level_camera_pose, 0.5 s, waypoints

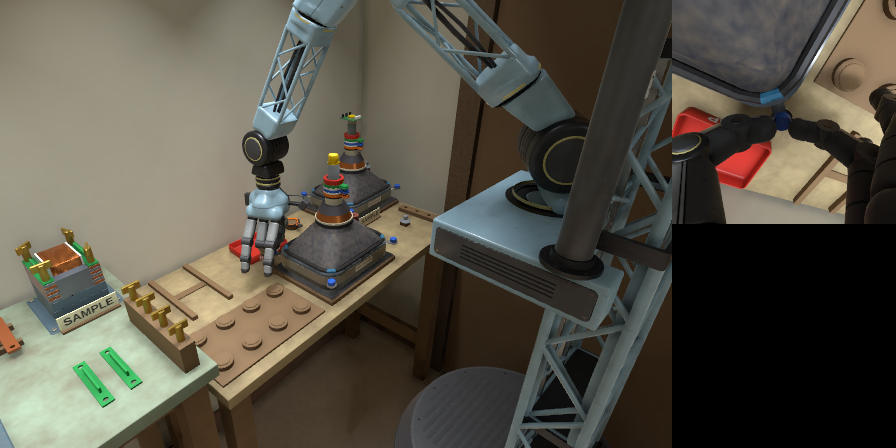R -172 586 936, -1 100 -7, -28 -7 -96, 11, tips 0 -20 159, 30 95 176, 0 14 161, -30 95 176. Camera 646, 0 48 88, 100 1 0
R457647484499600493472493404011t500500500i500500500m500500500r500500500

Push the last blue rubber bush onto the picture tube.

R457652484498600493472493404000t500517490m500475484r500499500
